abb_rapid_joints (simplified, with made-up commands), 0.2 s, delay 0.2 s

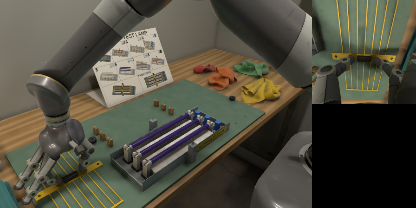R joints -16 49 18 87 -32 54 -60, 607 295 41, 0 1 -100, 7 100 1, 54, tips 0 -40 176, 30 125 157, 0 37 178, -30 125 157. Torso joints 800. Base. Camera 82 494 565, 60 -63 -50, -72 -69 1
MoveAbsJ [-15.8,49.1,18.0,87.1,-32.4,54.0,-60.1], v10, fine, tool0;
g_MoveTo 53.7;
Set_thumb [0.0,-39.9,175.9];
Set_index [30.3,124.5,157.0];
Set_middle [0.0,37.2,178.3];
Set_ring [-30.3,124.8,157.0];
Set_torso [799.7];
Set_base [0.0,0.0,0.0];

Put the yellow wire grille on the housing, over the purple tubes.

MoveAbsJ [-15.9,49.5,17.9,87.1,-32.4,53.6,-59.8], v10, fine, tool0;
g_MoveTo 44.4;
Set_thumb [0.0,-36.0,175.8];
Set_middle [0.0,32.2,178.3];
Set_ring [-30.3,124.7,157.1];
